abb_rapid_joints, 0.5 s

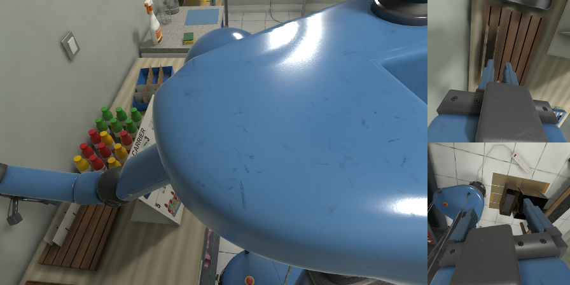R joints 49 4 110 0 -114 -49, 322 -495 928, 0 0 -100, 0 -100 0, 94. L joints 71 45 55 15 -101 -90, 332 763 991, 23 -9 -97, -37 -93 0, 21. Torso joints 753. Base. Camera -242 303 1761, 64 -11 -76, -25 -96 -7
T_ROB_R: MoveAbsJ [49.2,4.1,109.7,-0.1,-113.8,-49.2], vmax, fine, tool0;
T_ROB_R: g_MoveTo 94.0;
T_ROB_L: MoveAbsJ [70.7,45.2,54.9,14.6,-100.6,-89.9], vmax, fine, tool0;
T_ROB_L: g_MoveTo 21.3;
Set_torso [753.4];
Set_base [0.0,0.0,0.0];

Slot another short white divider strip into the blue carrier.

T_ROB_R: MoveAbsJ [49.1,4.2,110.1,-0.1,-114.3,-49.1], vmax, fine, tool0;
T_ROB_L: MoveAbsJ [70.7,45.2,55.4,14.6,-101.0,-89.8], vmax, fine, tool0;
Set_torso [730.9];
Set_base [-0.7,0.2,0.0];
